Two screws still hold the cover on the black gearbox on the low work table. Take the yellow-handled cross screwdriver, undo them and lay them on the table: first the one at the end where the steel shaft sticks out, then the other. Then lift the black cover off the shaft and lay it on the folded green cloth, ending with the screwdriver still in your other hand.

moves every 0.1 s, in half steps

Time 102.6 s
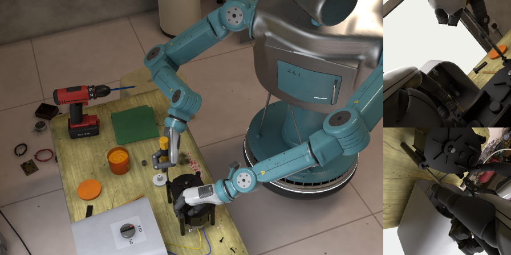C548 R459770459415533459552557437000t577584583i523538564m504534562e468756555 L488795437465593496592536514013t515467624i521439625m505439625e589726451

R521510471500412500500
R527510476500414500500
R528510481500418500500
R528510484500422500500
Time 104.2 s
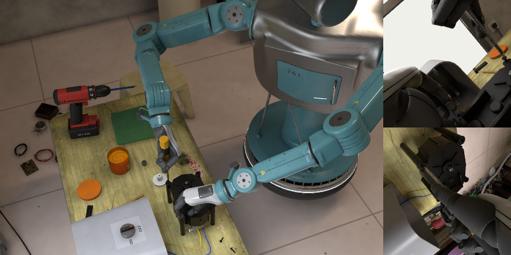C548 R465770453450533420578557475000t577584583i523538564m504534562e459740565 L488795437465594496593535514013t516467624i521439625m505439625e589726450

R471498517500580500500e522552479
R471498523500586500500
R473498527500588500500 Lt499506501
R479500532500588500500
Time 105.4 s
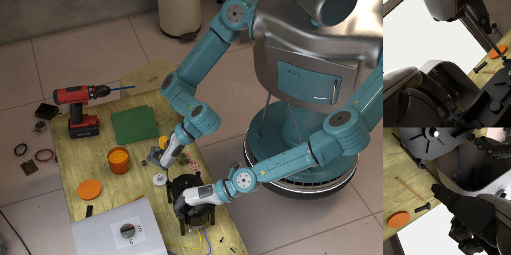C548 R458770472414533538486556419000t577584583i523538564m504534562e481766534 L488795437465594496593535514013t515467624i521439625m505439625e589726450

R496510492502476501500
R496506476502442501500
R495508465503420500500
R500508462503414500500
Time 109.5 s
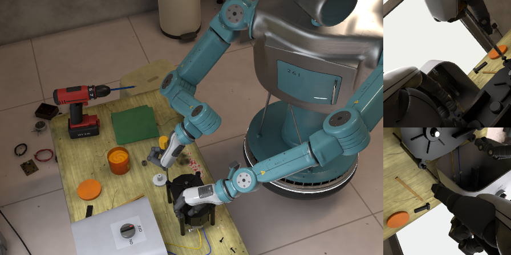C548 R457770472412533534489556418000t577584583i523538564m504534562e480765535 L488795437465594496593535514013t515467625i521439625m505439625e589725451

R494508467503424500500
R500508464502416501500 Lt499507501
R506508464502414501500
R510508465500412500500
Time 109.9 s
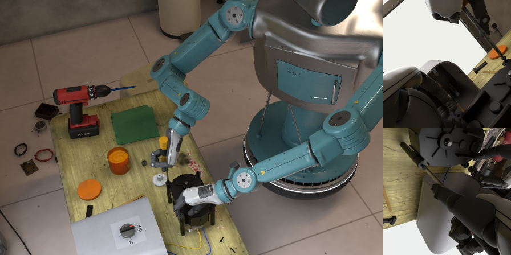C548 R457770462407533481535557426000t577584583i523538564m504534562e471761551 L488795437465593496592535514013t515467624i521439625m505439625e589726451

R516508467500412500500
R522510469500412500500
R526510474500414500500
R529510480500418500500
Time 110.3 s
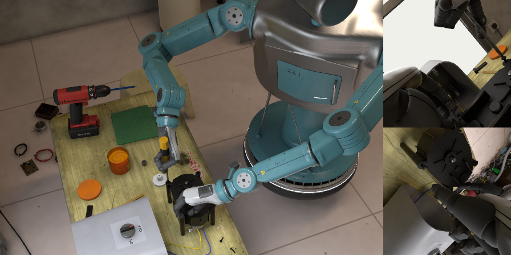C548 R463770454436534431572557461000t577584583i523538564m504534562e462747563 L488795437465593496592536514013t515467624i521439625m505439625e589726451

R530508485499422502500
R530508491497424500500
R529508493498424499500
R531508497498420499500 Lt500507501
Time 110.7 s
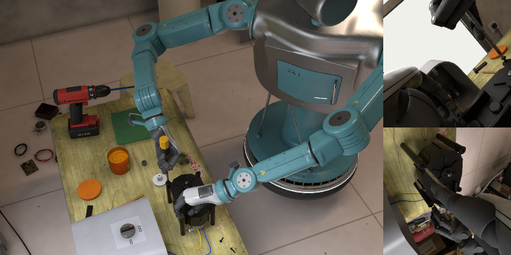C548 R471770451482534408582557505000t576584583i523538564m504534561e459740562 L488795437465593496592535514013t515467624i521439625m505439625e589726451

R533506501498422499500
R523498503497448497500
R507494501498484499500
R487494497499530502500
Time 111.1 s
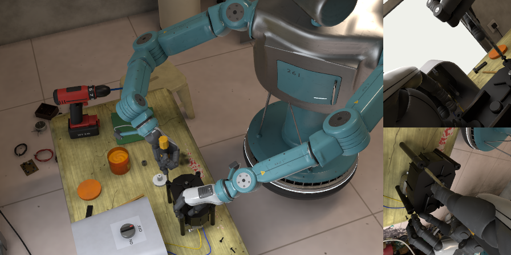C548 R477770451516533407576556533000t577584583i523538564m504534562e460743556 L487796437465594496593535514013t515467624i521439625m505439625e589726450

R473496496500564503500
R466498501500578500500
R468498508498578499500e501498534
R470500512498576499500e511522519 Lt500506502
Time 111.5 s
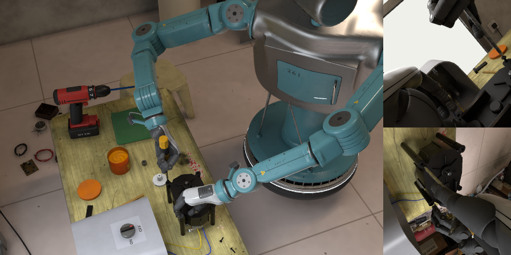C548 R468769451468533411582557492000t577584583i523538564m504534562e459740564 L487796437465594496593535514013t515467624i521439625m505439625e589726450

R473500514498576499500e517538501
R471500517500580500500
R472500521500584500500 Lt499506502
R474500526500586500500
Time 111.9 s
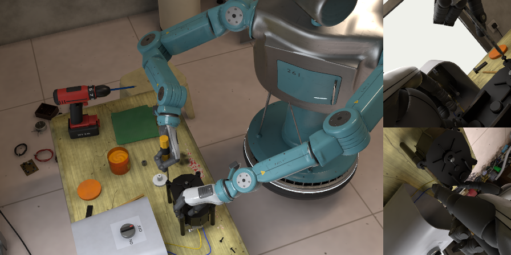C548 R461769456425533442565557449000t577584583i523538564m504534562e463750561 L487795437465594496593535514013t515467624i521439625m505439625e589725451

R478500531500588500500
R485500534500588500500
R491502537500588500500
R497502536503588500500
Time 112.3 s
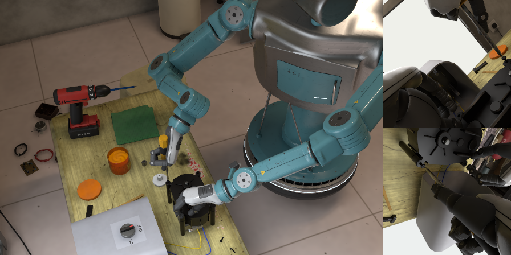C548 R457769465406533496522556420000t577584583i523538564m504534562e472761547 L488795437465594496593535514013t515467625i521439625m505439625e589725450

R505502535503586500500e553528409 Lt499507501
R507502526503566500500e550524432
R507506513503532500500e532516467
R502508504 Lt499507501
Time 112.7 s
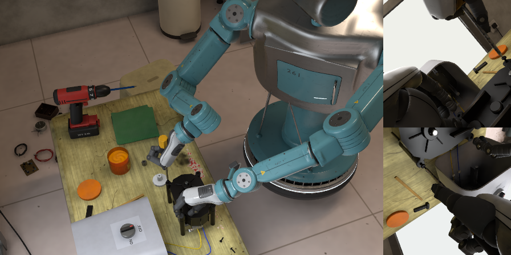C548 R458769472413533538486556418000t577584583i523538564m504534562e481766534 L487795437465594496593535514013t515467625i521439625m505439625e589725450

R499512502
R496510489503478500500
R494508475503444500500 Lt499507501
R496508466502422501500
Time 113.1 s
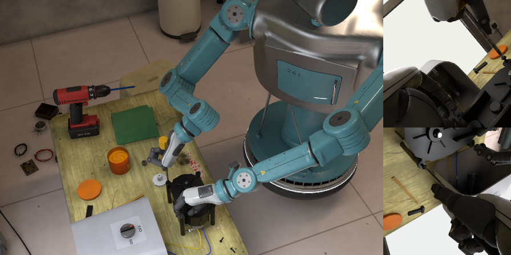C548 R457770470408533522500557418000t577584583i523538564m504534562e479766538 L488795437465593496592535514013t515467624i521439625m505439625e589726451

R500508464502416501500
R506508464502414501500 Lt499507501
R512508466500414500500
R518508468500412500500
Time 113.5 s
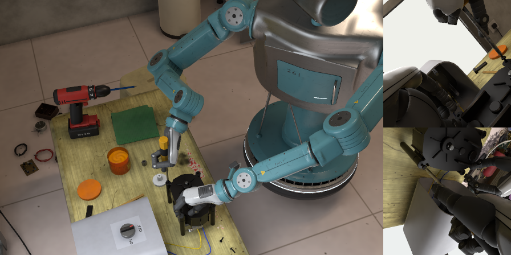C548 R458770460412533466548557433000t577584583i523538564m504534562e469758555 L488795437465593496592535514013t515467624i521439625m505439625e589726451

R522510469500412500500
R526510474500414500500
R529510480500418500500
R530510485500422500500
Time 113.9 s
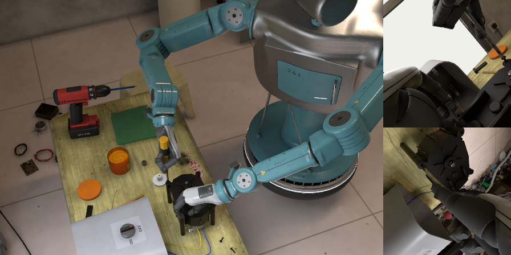C548 R465770452448533421578557473000t577584583i523538564m504534562e461744564 L488795437465593496592535514013t515467624i521439625m505439625e589726451

R529508490498422499500e491482495
R531508494498422499500e503512477
R535508498497418500500
R534504502497424500500 Lt500507501
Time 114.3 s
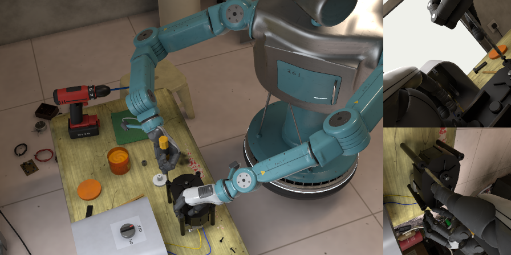C548 R474770450498534406580557519000t576584583i523538564m504534562e460744559 L488795437465594496593535514013t515467624i521439625m505439625e589726451

R522498502498452499500
R503492500498492499500 Lt500507502
R483494496500538500500
R467498499500570500500 Lt500506502
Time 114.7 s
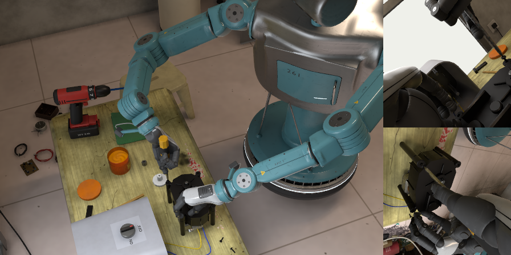C548 R475769450506534406578557525000t577584583i523538564m504534562e460744558 L487795437465594496593535514013t515467624i521439625m505439625e589726450

R465500502500580500500
R469500506500578500500
R473500511498576499500
R472500516498576499500 Lt499506501
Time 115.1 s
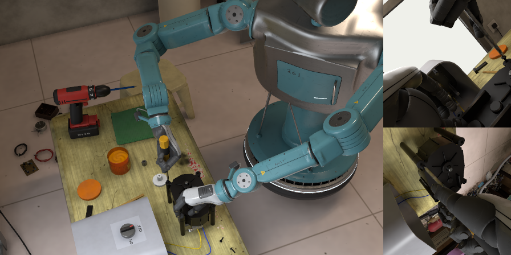C548 R466769452454533418579557479000t577584583i523538564m504534562e460742565 L488795437465594496593535514013t516467624i521439625m505439625e589726450

R471500517500580500500
R471500523500584500500
R475498528500588500500e540570445
R479500532500586500500e545566431
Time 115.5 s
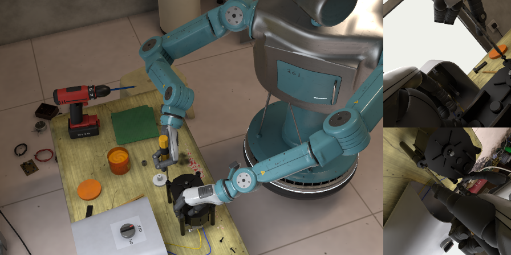C548 R459769458416533457554556438000t577584583i523538564m504534562e465753558 L487795437465594496593535514013t515467624i521439625m505439625e589725451

R491500524500560500500
hold
R499502502
R500502500502502501500
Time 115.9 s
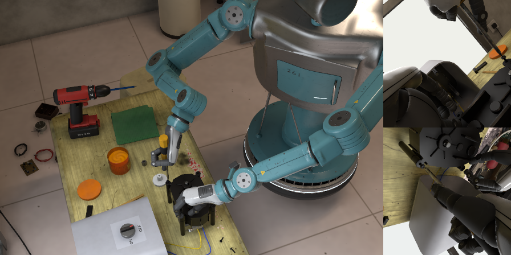C548 R457769462408533480536556426000t577584583i523538564m504534562e469758551 L487795437465594496593535514013t515467624i521439625m505439625e589725451

hold
hold
R494502513501534498500
R493502528501570498500 Lt499506502
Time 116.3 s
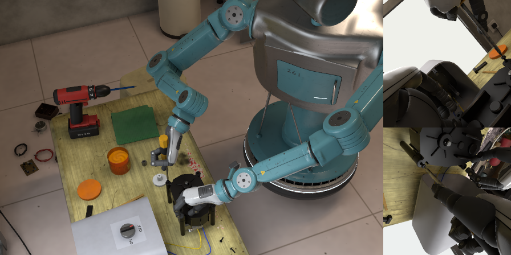C548 R457769464406533489529557423000t577584583i523538564m504534562e471760548 L487795437465594496593535514013t515467624i521439625m505439625e589726451

R501502534500584500500
R506500533500580500500e555530419
R508502522500552500500e547526448
R504506508
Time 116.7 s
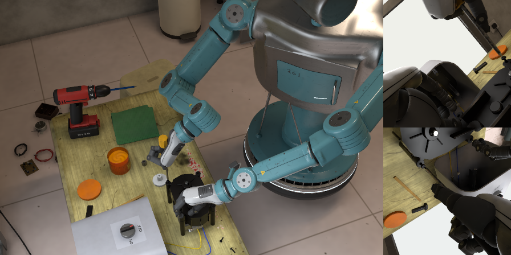C548 R458769472413533537487556418000t577584583i523538564m504534562e481765534 L488795437465594497593535514013t515467625i521439625m505439625e589725450

R500510503502504501500
R500512497502496501500 Lt499506501
R495508483503466500500
R494508472503434500500
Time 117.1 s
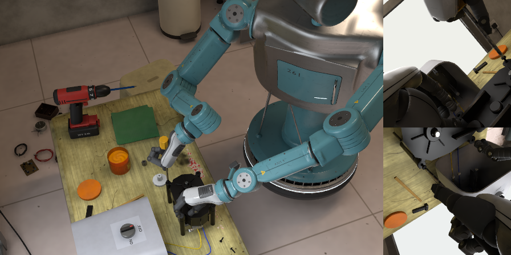C548 R457770471410532530493557418000t577584583i523538564m504534562e480766536 L488795437465593496592535514013t515467625i521439625m505439625e589726451

R496508466500418500500 Lt499507501
R503508464500414500500
R509508463502414501500
R514508463502412501500 Lt499507501
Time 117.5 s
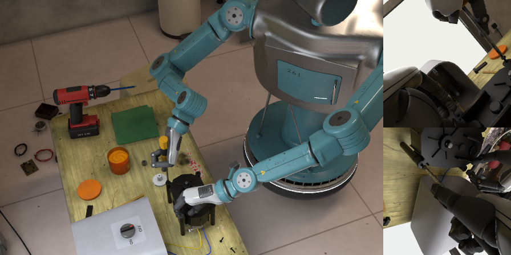C548 R458770461409533474541557429000t577584583i523538564m504534562e471760553 L488795437465593496592535514013t515467624i521439625m505439625e589726451

R518508468500412500500
R524510473500412500500
R529510477500414500500
R529510483498418499500
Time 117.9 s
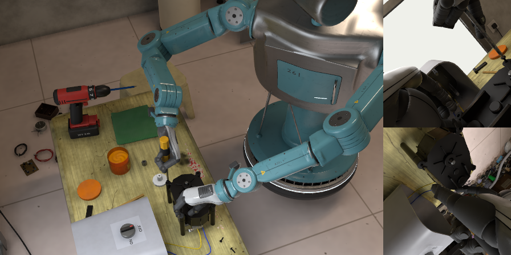C548 R464770453442534426575557467000t577584583i523538564m504534562e462746563 L488795437465593496592535514013t515467624i521439625m505439625e589726451

R530510488498420499500
R529508493498422499500e494492488 Lt500507501
R534508496497420500500
R538508500497416500500
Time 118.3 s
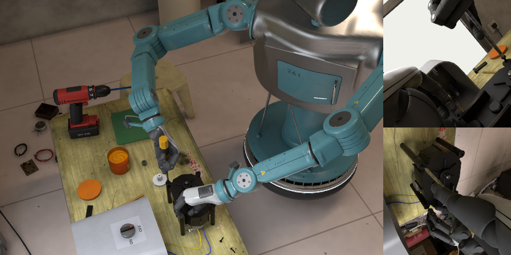C548 R472770450491534406581557513000t576584583i523538564m504534562e460742561 L488796437465594496593535514013t515467624i521439625m505439625e589726450

R526506503497438497500
R512506502497470497500
hold
hold
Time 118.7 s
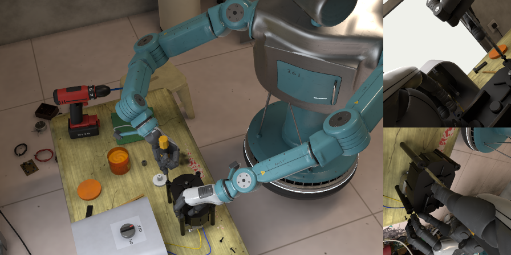C548 R477770451518533407575557535000t577584583i523538564m504534562e460744555 L488796437465594496593535514013t515467624i521439625m505439625e589726450

R500498500
R498492499500506500500
R485492496500536500500
R470498496500566500500
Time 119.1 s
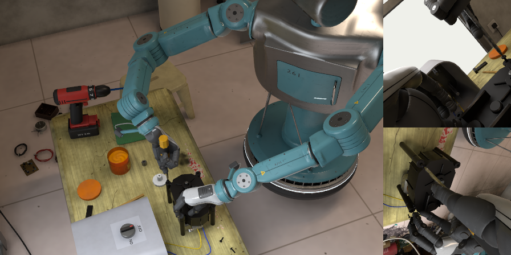C548 R475769450508534406578557527000t577584583i523538564m504534562e460743557 L487795437465594496593535514013t515467624i521439625m505439625e589726450

R466500501500578500500
R468500505500578500500
R470498512498576499500 Lt499506502
R472500516498576499500
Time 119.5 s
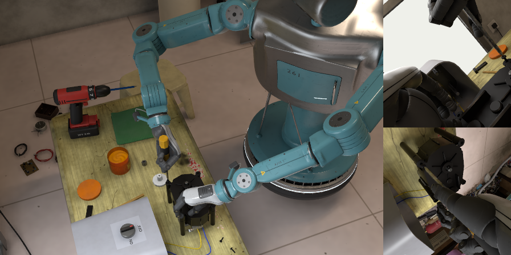C548 R466769452456534416580557481000t577584583i523538564m504534562e459740565 L487795437465593496592535514013t515467624i521439625m505439625e589726450

R471500517500580500500
R471500520500584500500
R473498527498586499500
R479500532500588500500
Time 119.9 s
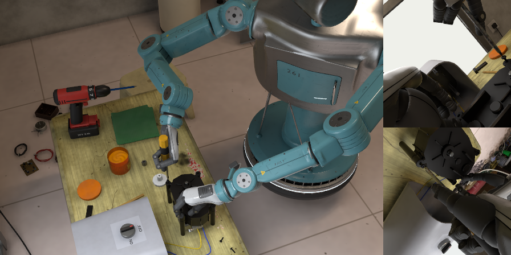C548 R459769458418533454556556440000t577584583i523538564m504534562e464751558 L487795437465594496593535514013t515467624i521439625m505439625e589726450

R485500534500588500500
R494502536502588501500
R498500534502580501500
R503502528503570500500
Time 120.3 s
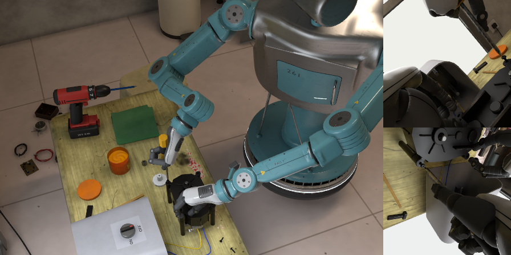C548 R457768468406533509511556418000t577584583i523538564m504534562e473760542 L488795437465594496593535514013t515467625i521439625m505439625e589726450

R504502524501562498500e558534434
R507502516503544500500e563540453
Re539526477
hold
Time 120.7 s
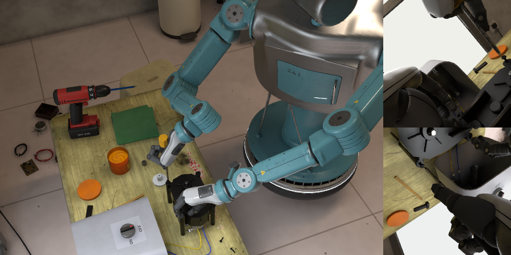C548 R458768472414533538486556418000t577584583i523538564m504534562e483766533 L487795437465594496593535514013t515467625i521439625m505439625e589725451

hold
hold
hold
R498504499
R498508499500496500500 Lt499507501
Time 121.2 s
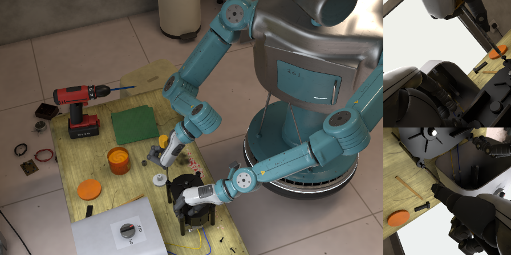C548 R458769472413533538486557419000t577584583i523538564m504534562e483767533 L487795437465594496593535514013t515467625i521439625m505439625e589725451

R497510500
R497510500500494500500
R496506486500466500500
R493506471501434498500
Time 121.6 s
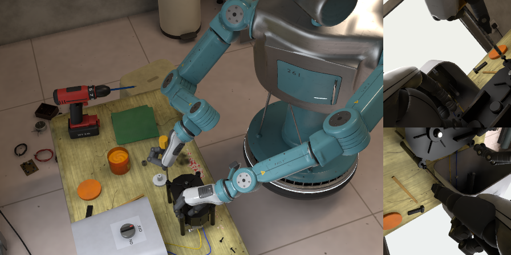C548 R457770470408533522500556417000t577584583i523538564m504534562e481767537 L487795437465593496593535514013t515467624i521439625m505439625e589726451

R496506463503418500500
R503506464502416501500
R509506463500414500500
R515506466500414500500
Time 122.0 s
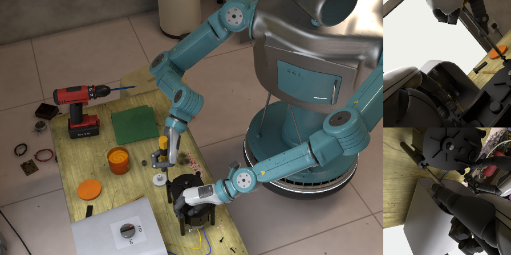C548 R458770460412533466548557433000t577584583i523538564m504534562e472761553 L488795437465593496592535514013t515467624i521439625m505439625e589726451

R519506469500414500500
R524506473500414500500
R527508476500414500500
R531508481500414500500
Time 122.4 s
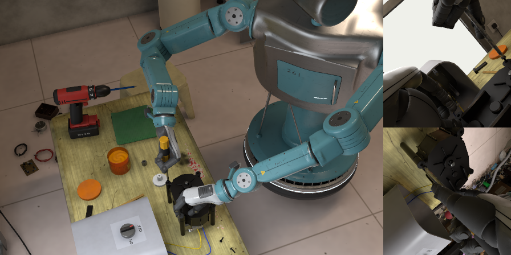C548 R465770452448534421578557473000t577584583i523538564m504534562e462748564 L488795437465593496592535514013t515467624i521439625m505439625e589726451

R530506488498416499500e483464502
R530506491498418499500
R535506495498416499500
R536504500497418500500
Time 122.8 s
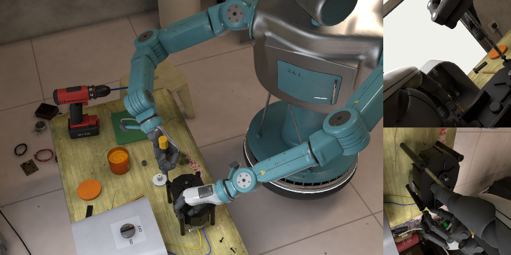C548 R474770450502534406580556522000t577584583i523538564m504534562e460744560 L487795437465593496592535514013t515467624i521439625m505439625e589726451

R526504503497444500500
R510504500498476499500
hold
hold
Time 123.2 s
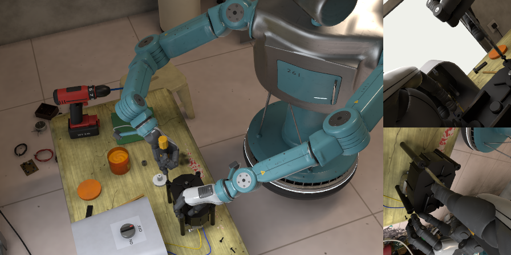C548 R477770451518533407575556535000t577584583i523538564m504534562e461745555 L487795437465594496593535514013t515467624i521439625m505439625e589726451

hold
R501494498500502500500 L503488500
R498482499500506500500 L504468498
R489470504497518500500 L504450498502498501500t500501500e518470481
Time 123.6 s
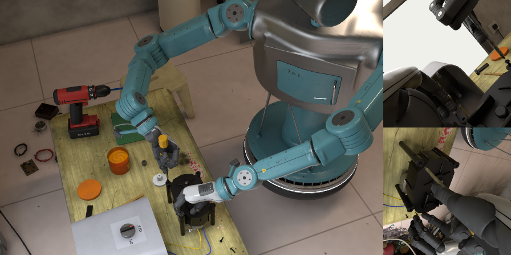C548 R476767451515533407576556532000t577584583i523538564m504534562e461745555 L488791437465594496593535514019t514473625i521439625m505439625e590723449

R481470508499530502500 L506450502507496501500t501496499e522476479
R470482515500536500500 L510460510514490501500t501495499e529494477
R460494521501538498500 L513470516522484502500t501496499e536514475
R456498529500540500500 L515474517527480501500e538522479
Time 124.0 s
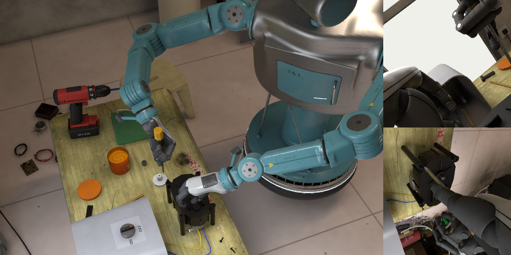C548 R468764454489533406582556510000t577584583i523538564m504534562e459740564 L490783440464593504590534526014t515468624i521439625m505439625e597722444

R457500527500538500500 L515478517527480501500e531520484
R458500530500538500500 L516480518527480501500
R459502531500538500500 L516482518527480501500
R458502533500538500500 L515482517527480501500
